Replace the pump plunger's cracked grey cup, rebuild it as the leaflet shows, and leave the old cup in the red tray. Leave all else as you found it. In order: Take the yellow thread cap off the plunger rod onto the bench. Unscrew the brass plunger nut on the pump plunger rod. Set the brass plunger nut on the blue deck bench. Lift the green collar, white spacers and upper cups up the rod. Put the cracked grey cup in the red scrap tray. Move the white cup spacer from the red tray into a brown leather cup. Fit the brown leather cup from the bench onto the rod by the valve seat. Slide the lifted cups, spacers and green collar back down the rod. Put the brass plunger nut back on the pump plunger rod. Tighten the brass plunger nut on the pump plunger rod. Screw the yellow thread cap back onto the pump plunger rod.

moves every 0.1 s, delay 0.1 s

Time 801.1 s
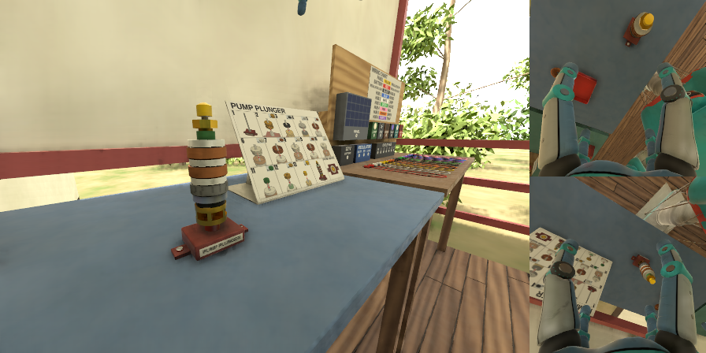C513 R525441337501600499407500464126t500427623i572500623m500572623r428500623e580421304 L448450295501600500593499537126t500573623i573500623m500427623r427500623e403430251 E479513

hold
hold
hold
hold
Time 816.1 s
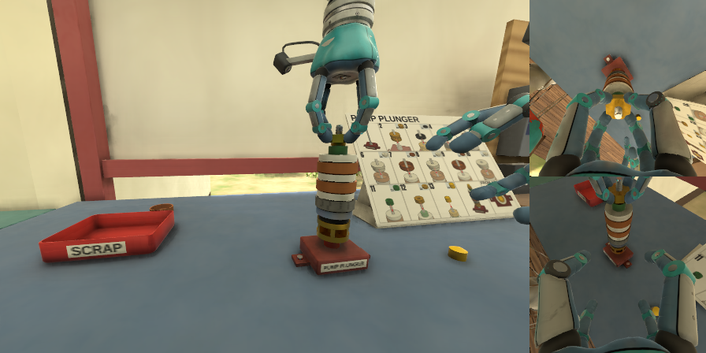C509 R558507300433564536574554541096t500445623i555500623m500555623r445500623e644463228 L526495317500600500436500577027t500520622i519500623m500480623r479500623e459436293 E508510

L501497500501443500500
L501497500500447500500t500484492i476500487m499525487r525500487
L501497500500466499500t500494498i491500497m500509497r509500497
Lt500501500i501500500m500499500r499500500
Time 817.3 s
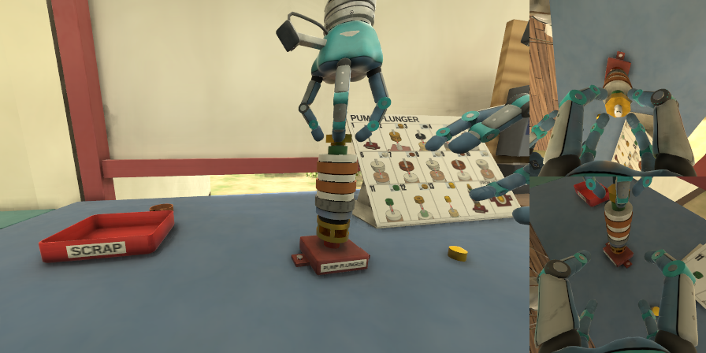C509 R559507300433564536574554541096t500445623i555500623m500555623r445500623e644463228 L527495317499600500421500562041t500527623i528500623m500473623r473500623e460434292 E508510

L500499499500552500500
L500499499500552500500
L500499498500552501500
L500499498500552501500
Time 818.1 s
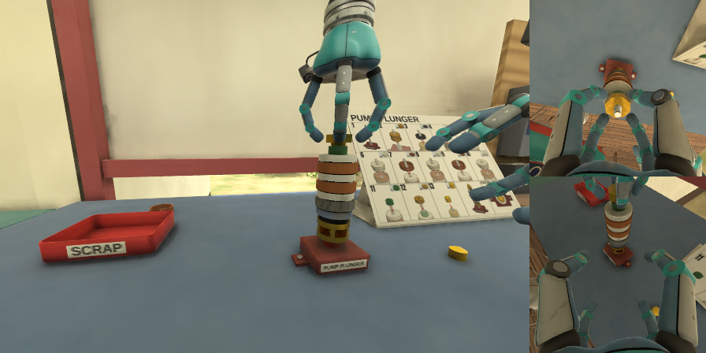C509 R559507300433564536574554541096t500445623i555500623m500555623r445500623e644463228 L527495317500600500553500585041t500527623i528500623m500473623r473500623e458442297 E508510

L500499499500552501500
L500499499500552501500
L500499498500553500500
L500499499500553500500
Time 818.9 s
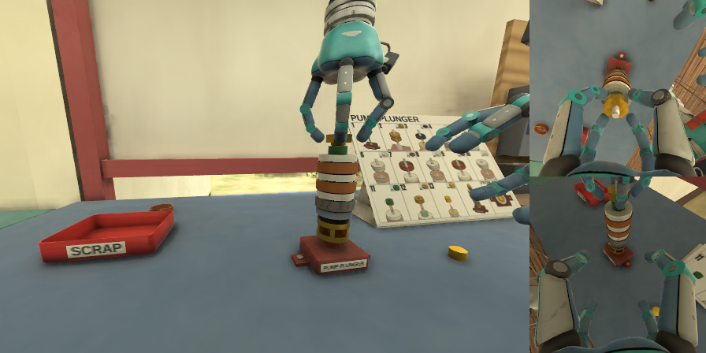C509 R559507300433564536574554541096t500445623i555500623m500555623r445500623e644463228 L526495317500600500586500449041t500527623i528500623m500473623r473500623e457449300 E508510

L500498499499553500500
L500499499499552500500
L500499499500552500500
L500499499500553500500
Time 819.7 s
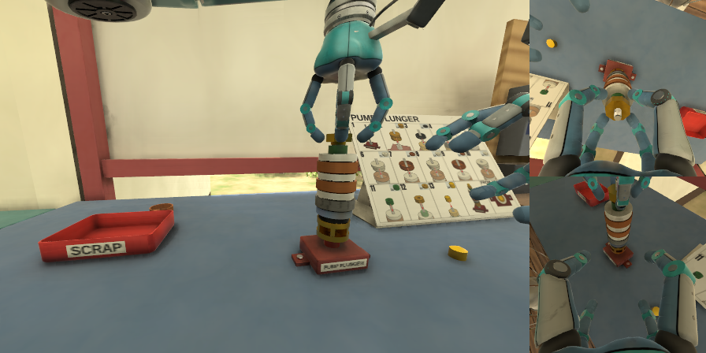C509 R559507300433564536574554541096t500445623i555500623m500555623r445500623e644462228 L526495317500600500442500419038t500526623i526500623m500474623r474500623e458454302 E508510

L500498499500549500500t500496500i496500500m500505500r505500500
L500498499500531500500t500496500i496500500m500505500r500500499
Lt500496500i496500500m500505500
L500499499500502500500t500496500i496500500m500501500
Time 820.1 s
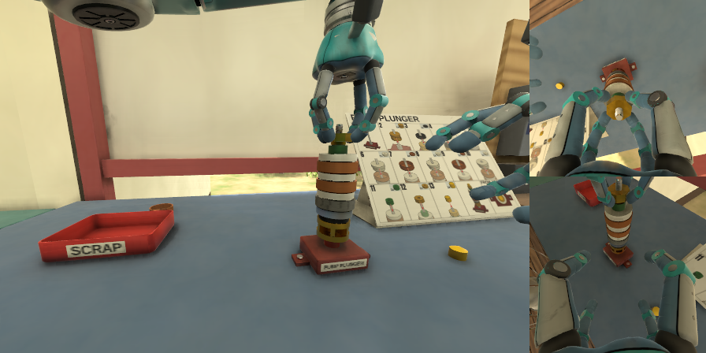C509 R559507300433564536574554541096t500445623i555500623m500555623r445500623e644462228 L526495317500600500416500446031t500522623i522500623m500478624r474500623e458455302 E508510

Lt500501500i495500500
Li495500500m500500499
L500499499500496500500i495500500r499500500
L500499499500476500500t500494498i494500497m500508497r506500498
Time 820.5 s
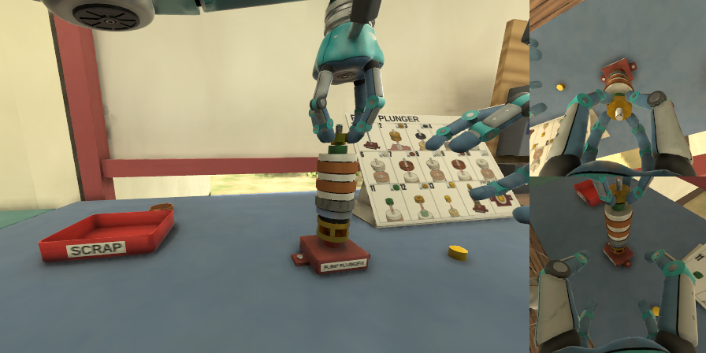C509 R558507300433564536574554541096t500445623i555500623m500555623r445500623e644462228 L527495317500600500419500441032t500523623i518500624m500477623r473500623e458455302 E508510

L499498499500455500500t500488496i487500493m500516494r514500495
L499498500501446500500t500485494i481500489m500522490r520500492
L499498500501444500500t500485493i479500488m500525488r522500490
L498498499500443500500t500483491i476500485m500527485r524500488
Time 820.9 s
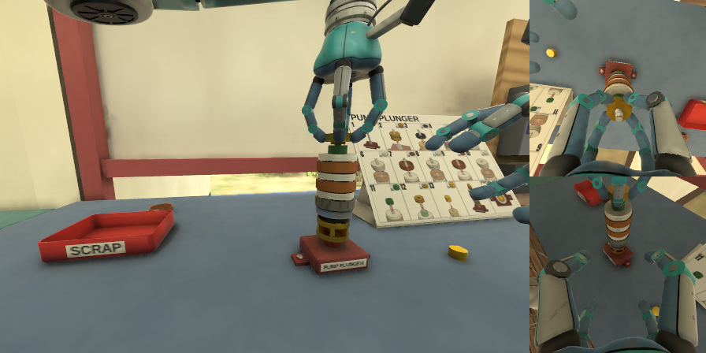C509 R558507300433564536574554541096t500445623i555500623m500555623r445500623e644462228 L527495317500600500476500403028t500520623i517500623m500479623r476500622e458453301 E508510

L498498499500443500500t500481490i474500483m500530482r527500486e498492498
L498498498500444500500t500480489i471500481m500532480r529500484
L498497497501444500500
L498497497500444500500
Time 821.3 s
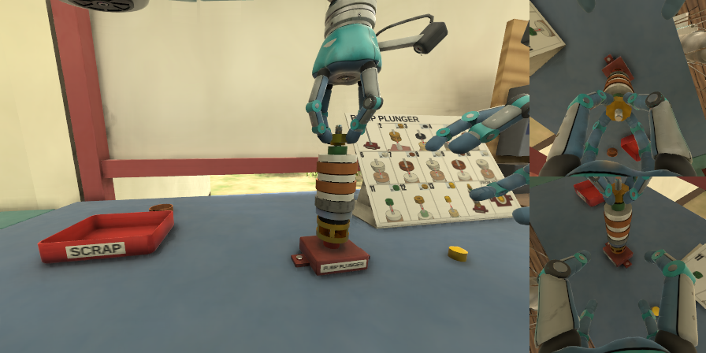C510 R559508300433565536574554541096t500445623i555500623m500555623r445500623e644462228 L527496317500600500564500423027t500520622i517500622m500479623r477500622e458451300 E508510

L498497496500444500500
L498497496500443500500
L498497495500443500500
L499497495500444499500
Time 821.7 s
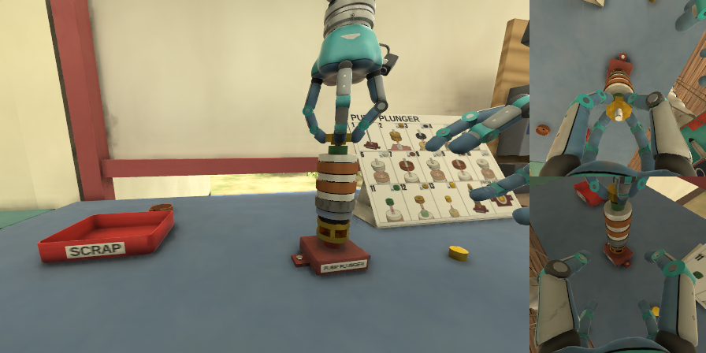C510 R558507300433565536574554541096t500445623i555500623m500555623r445500623e644462228 L526495317500600500599500487027t500520622i517500623m500479623r477500622e457448299 E508510

L499497495501445500500e500488495
L500497494500444500500
L501497494500444499500
L501497495500444499500t500480488i471499480m501532479r527499484
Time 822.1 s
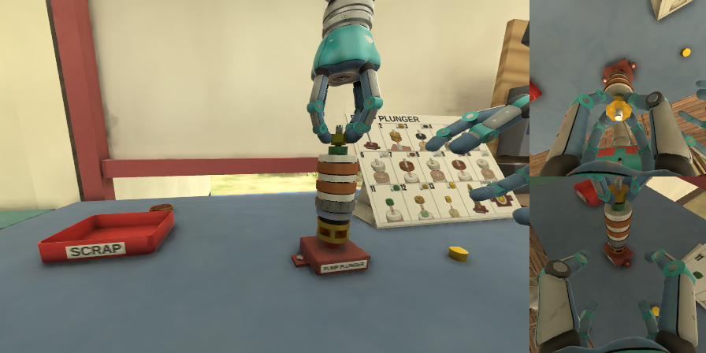C510 R559507300433565536574554541096t500445623i555500623m500555623r445500623e644462228 L526496317500600500577500564027t500520622i517500623m500479623r477500622e457444298 E508510

L502497495500444500500i471499481m501532480r528499485
L502497495500443500500i471499481m501532480r528499485
L503497496501444499500i471499481m502532480r528499485
L503497496501444499500i471499481m502532480r528499485
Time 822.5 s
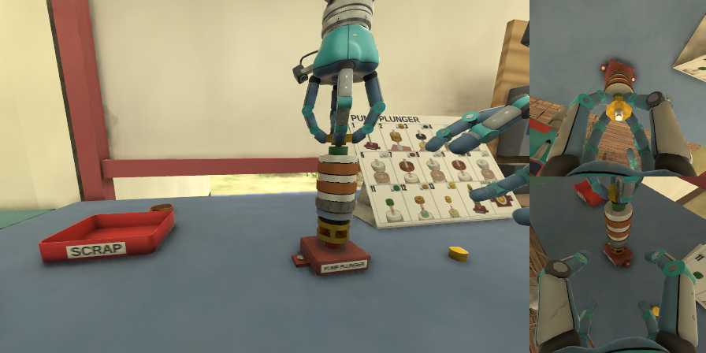C510 R559507300433565536574554541096t500445623i555500623m500555623r445500623e644462228 L526496317499600500504500600027t500520622i517500623m500479623r477500622e458440296 E508510

L503497497501444499500i471499481m502531480r528499485
L503497498501444499500i471499481m502532480r528499485e505487490
L503497498501444499500i471499481m502532480r528499485
L503497499501444499500i471499481m502531480r528498485
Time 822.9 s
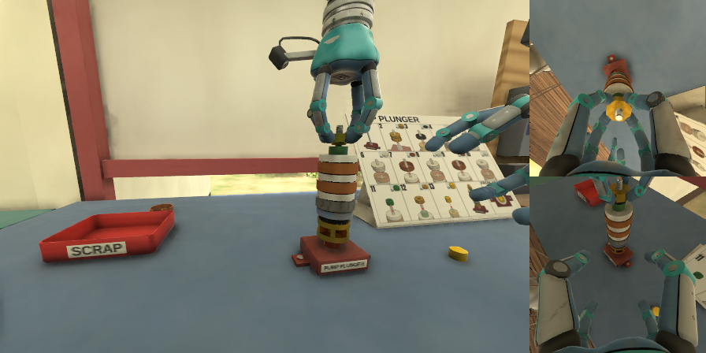C509 R559507300433565536574554541096t500445623i555500623m500555623r445500623e644462229 L526495317499600500422500562027t500520622i517500622m500479623r477500622e459435293 E508510

L503497500501447499500t500484492i478499487m502525486r522499489
L502497500501466499500t500494498i492500497m501509497r508500498
L502497501500487499500t500501500i501500500m500499500r499500500
Lt500502500i502500500m500498500r498500500
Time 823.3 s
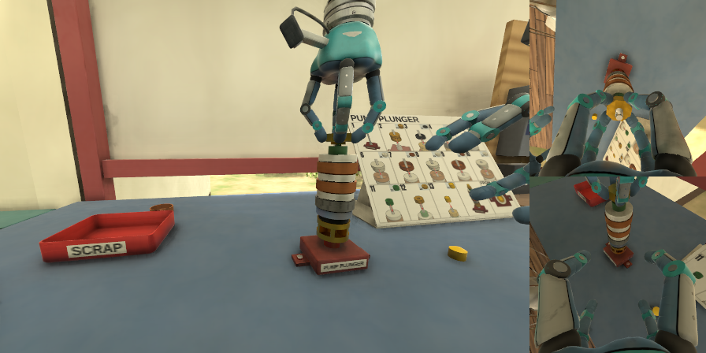C509 R559507300433564536574554541096t500445623i555500623m500555623r445500623e644462229 L526495316500600499403500526030t500521623i519500623m500478623r475500623e460433291 E508510

Lt500503499i503500499m500497499r497500499
Lt500503499i502500499m500496499r496500499
Lm500497500r499500500
L500498499501504500500r501500500
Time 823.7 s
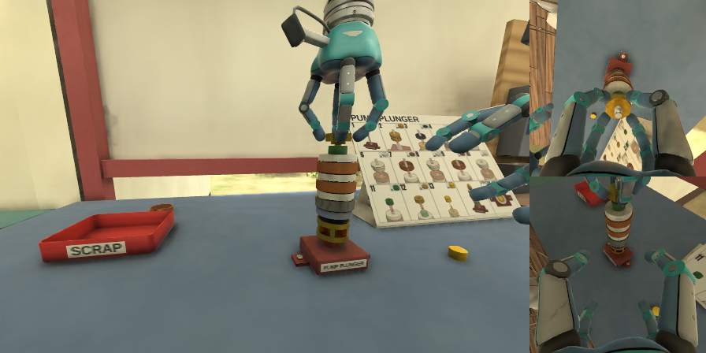C509 R559507300433564536574554541096t500445623i555500623m500555623r445500623e644462228 L526495317500600499403500526037t500525622i523500623m500475623r473500622e460433291 E508510

L500499499500522500500
L500499499500541501500
L499499499500550501500i504500500m500499500
L500498499500552501500t500501501r500500501
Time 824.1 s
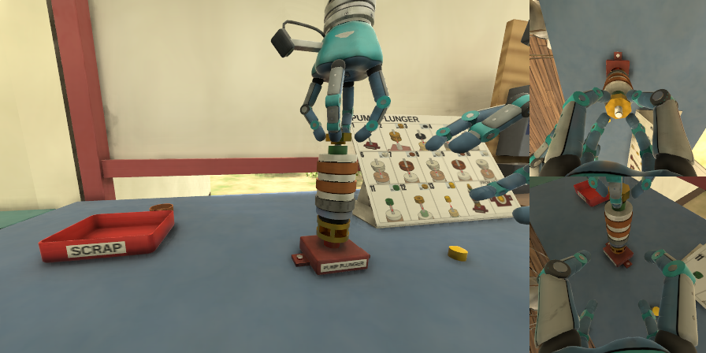C509 R559507300433565536574554541096t500445623i555500623m500555623r445500623e644462228 L526495317500600500428500569038t500525622i524500623m500474623r474500622e459435293 E508510

L500499499500552500500i504500500m500499500
L500499499500553500500m500499500r499500500
L500499499500552501500t500501500r499500500
L500499499500552501500t500501500
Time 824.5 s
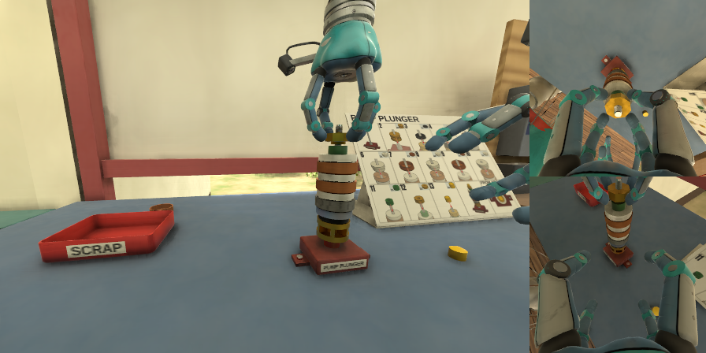C509 R559507300433565536574554541096t500445623i555500623m500555623r445500623e644462228 L526495317500600500497500600040t500526623i527500623m500473623r473500622e458439296 E508510

L500499498499552501500
L499499499499553501500
L500499499500553500500
L500499499500552500500
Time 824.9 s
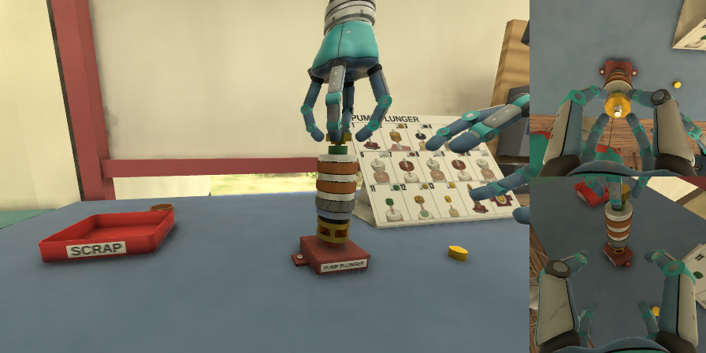C509 R559507300433564536574554541096t500445623i555500623m500555623r445500623e644462228 L526495317500600500568500573041t500527623i528500623m500473623r473500623e458444298 E508510

L500498499500552500500
L500499499499552500500
L500499499500552500500
L500499499500552500500
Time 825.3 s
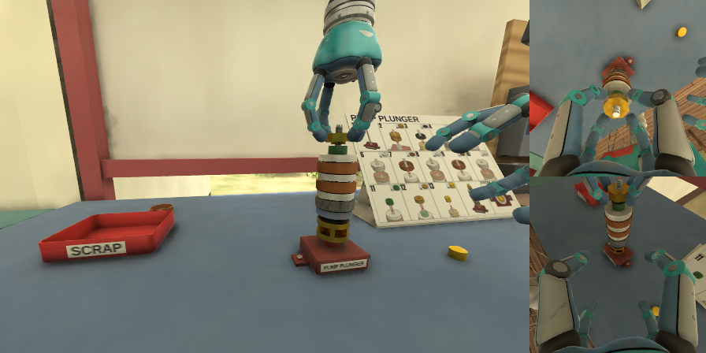C509 R559507300433564536574554541096t500445623i555500623m500555623r445500623e644462228 L526495317500600500600500495041t500527623i528500623m500473623r473500623e457447300 E508510

L500498499500552501500
L500498499500553501500
L500499499500553500500e500504502
L500499499500552500500
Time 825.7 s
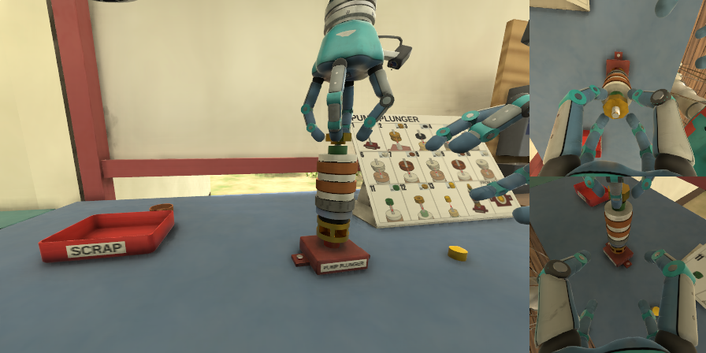C509 R559507300433564536574554541096t500445623i555500623m500555623r445500623e644462228 L526495317500600500574500432041t500527623i528500623m500473623r473500623e457450300 E508510

L500498499500552500500
L500499498499553501500
L500499499499552501500
L500499499500552500500
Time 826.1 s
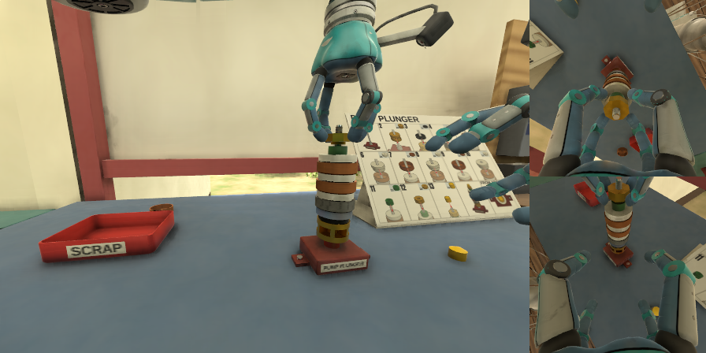C509 R559507300433565536574554541096t500445623i555500623m500555623r445500623e644462228 L527495317500600499505499400041t500527623i528500623m500473623r473500623e458452301 E508510

L500499499500552500500
L499499499500552500500t500496500i497500500m500504500r503500500
L500498499500552500500i496500500
L500498499500549501500t500496500m500505500r504500500
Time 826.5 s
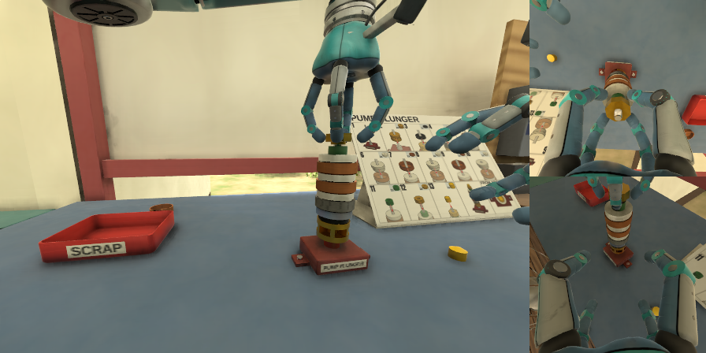C509 R558507300433565536574554541096t500445623i555500623m500555623r445500623e644462228 L526495317500600500434500425036t500524623i526500623m500475623r474500623e458455302 E508510

L500499499500531501500t500496500i496500500m500505500r499500500
L501499499500512500500t500496500i496500500m500505500r499500500
Lt500501500i496500500m500501500
Lt500501500i496500500
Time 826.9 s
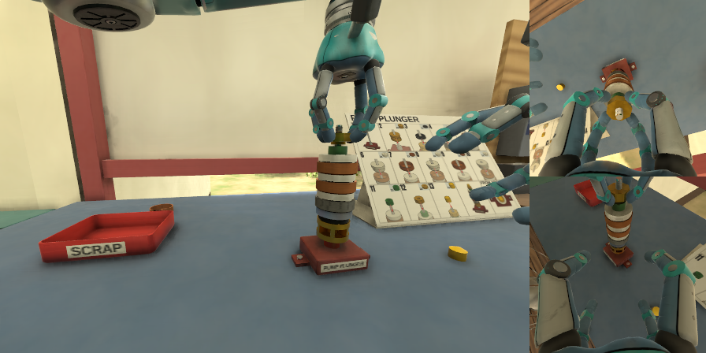C509 R559507300433565536574554541096t500445623i555500623m500555623r445500623e644462228 L527495317500600500416500446032t500523624i521500623m500478624r473500623e458455302 E508510

L500499499500495500500i496500500
L499499499500476500500i496500500
L499498499500456500500t500499500i499500500m500501500
L499498500501446500500t500491496i488500494m500514494r513500495
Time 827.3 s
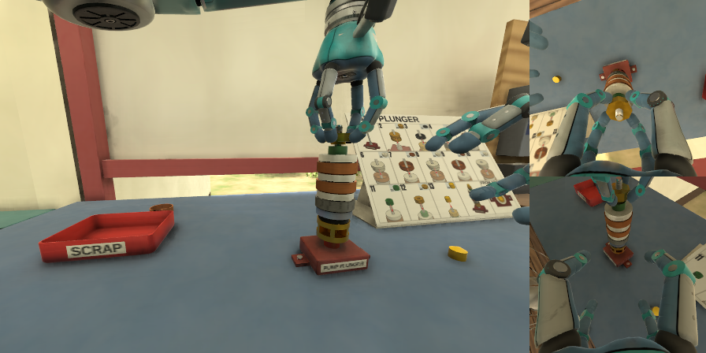C509 R559507300433564536574554541096t500445623i555500623m500555623r445500623e644462228 L527495316500600499438500421034t500523623i519500623m500476624r472500623e458455302 E508510

L499498500501444500500t500483492i477500487m500526487r525500489
L499498500501443500500t500479488i470500480m500533479r532500482
L498498500500443499500r531500483
L497498499500443499500t500483490m500533479e497492499
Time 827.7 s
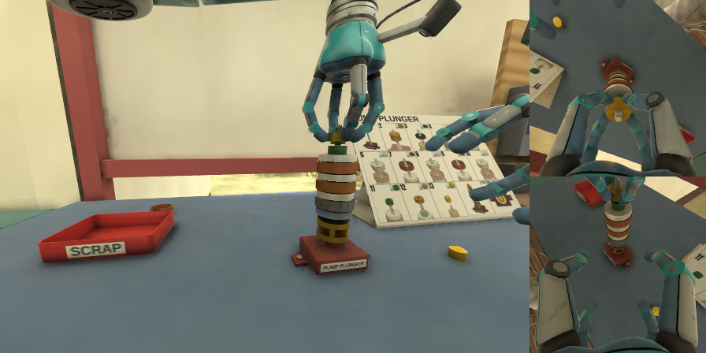C509 R558507300433564536574554541096t500445623i555500623m500555623r445500623e644462228 L527495317500600500517500401027t500518621i517500622m500477623r475500622e458453301 E508510

L497497499500443500500m500533480
L497497498500444500500
L496497497500444500500t500483491
L497497496500444500500
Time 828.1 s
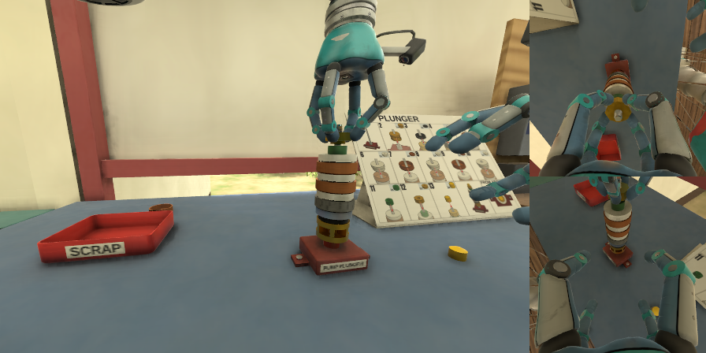C510 R558507300433564536574554541096t500445623i555500623m500555623r445500623e644462228 L527495317501600500585500447027t500518621i517500622m500477623r476500622e457449300 E508510

L497497495500444500500
L497497495500444500500
L498497494500444500500e500490496
L499497494500443500500e501489495
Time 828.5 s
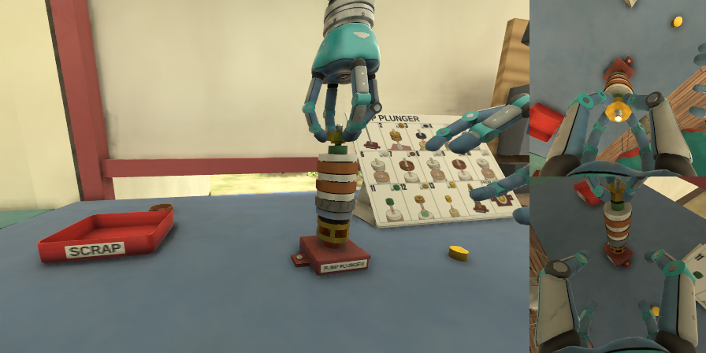C510 R558507300433565536574554541096t500445623i555500623m500555623r445500623e644462228 L526495318500600500596500527027t500518622i517500622m500477623r475500622e457446299 E508510

L499497493500444499500i472499481r530499483e499488495
L500497493500444499500i472499481r530499483
L501497493500444499500i472498481r530498483
L502497493500444500500i472498481r530498483
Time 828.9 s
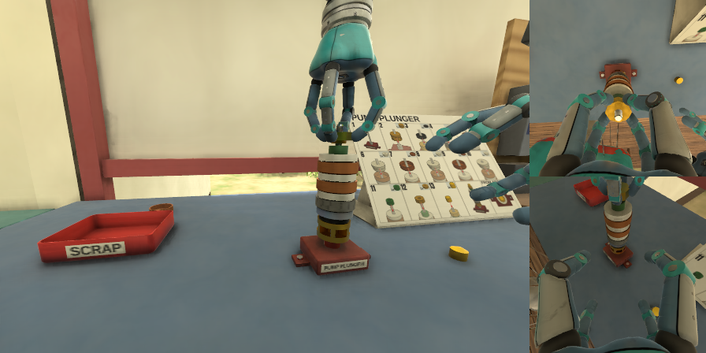C510 R559507300433565536574554541096t500445623i555500623m500555623r445500623e644462228 L526495318500600500534500594027t500518622i517500622m500478623r475500622e457442297 E508510

L503497494500444500500i472498481r530498483
L504497494501444499500i472498481r530498483
L504497495501444499500i472498481r530498483
L504497496500444499500i472498481r530498483
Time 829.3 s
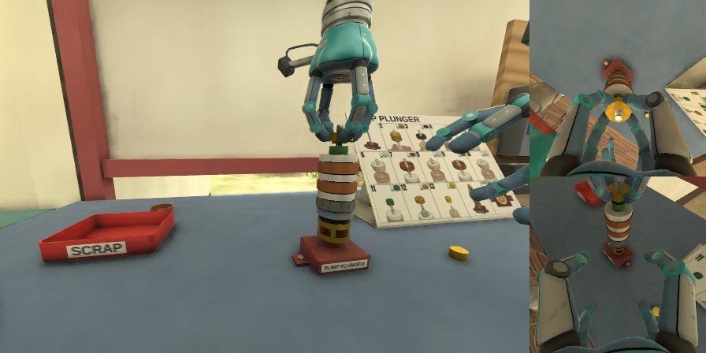C509 R559507300433565536574554541096t500445623i555500623m500555623r445500623e644462228 L526495317499600500463500593027t500518622i517500622m500478623r475500622e458438295 E508510

L505497497500444499500i472498481r530498483
L505497498501444499500t500483491i472498481r530498483
L504497499501448499500t500487494i478498487m500526487r524498489
L504497500501467499500t500495498i492499496m500509496r509499497
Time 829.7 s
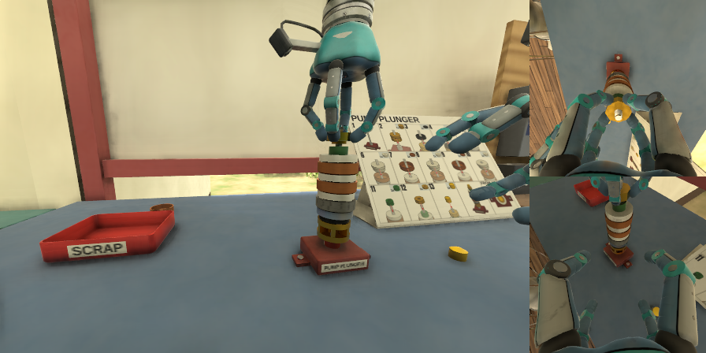C509 R559507300433565536574554541096t500445623i555500623m500555623r445500623e644462229 L526495316499600499405500531028t500519622i517500622m500477623r475500622e459434292 E508510

L504497501501487499500t500501500i501500500m500499500r499500500
Lt500502500i502500500m500498500r498500500
Lt500502500i502500500m500497500r497500500
L502498500t500502499i502500499m500497500r497500500
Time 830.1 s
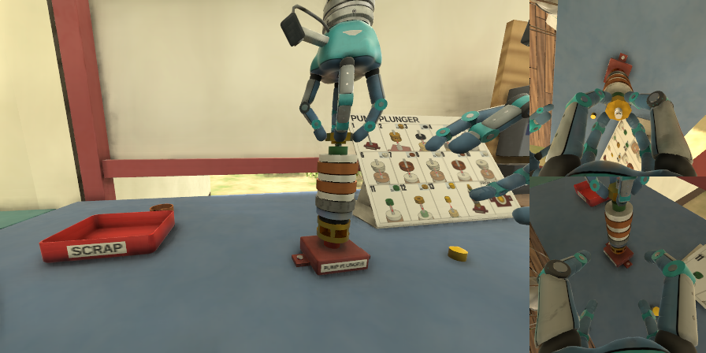C509 R559507300433565536574554541096t500445623i555500623m500555623r445500623e644462229 L526495317500600500403500526034t500523623i522500623m500475623r473500623e460433291 E508510

Lt500501499m500497500r499500500
Lr502500500
L501498499500504500500t500500499
L500499499500522500500
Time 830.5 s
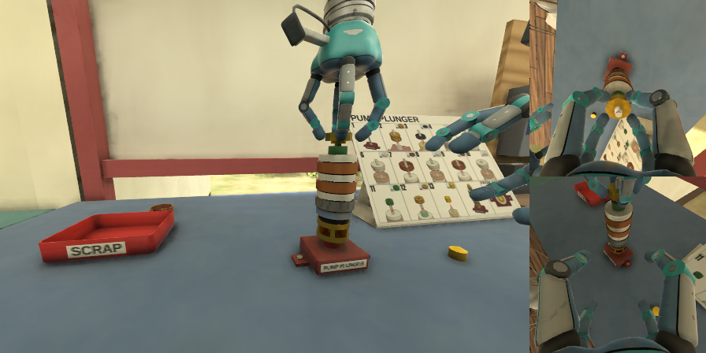C509 R558507300433565536574554541096t500445623i555500623m500555623r445500623e644462228 L526495317500600500404500528039t500525622i523500622m500472623r473500623e460433291 E508510

L500499499500541501500
L500499499500550501500i499500500
L500499499499552501500t500501501i503500501
L500499499499552501500i504500501
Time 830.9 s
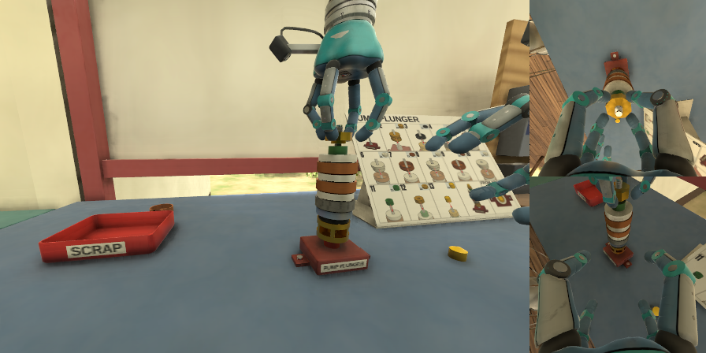C509 R559507300433564536574554541096t500445623i555500623m500555623r445500623e644462228 L526495317500600500443500582039t500525622i523500622m500472623r474500623e459437294 E508510

L500499499500553500500
L500498499500553500500i502500500
L499498499500552500500t500501501r499500500
L500499499500552501500t500502501i501500500
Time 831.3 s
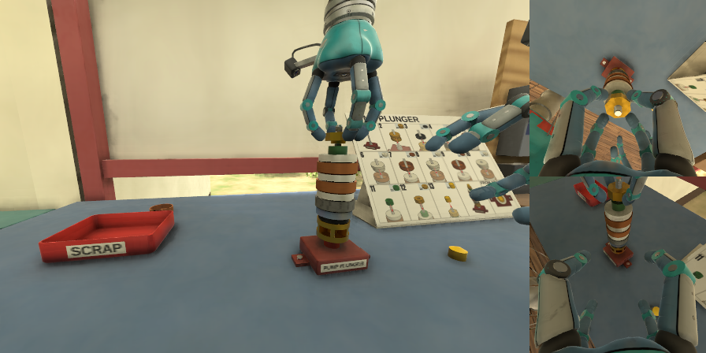C509 R559507300433565536574554541096t500445623i555500623m500555623r445500623e644462228 L526495317500600500517500599040t500526623i526500623m500472623r474500623e458441297 E508510

L500499499500552501500e500506503
L500499498500553500500i501500500
L500499499499553500500
L500499499499552500500
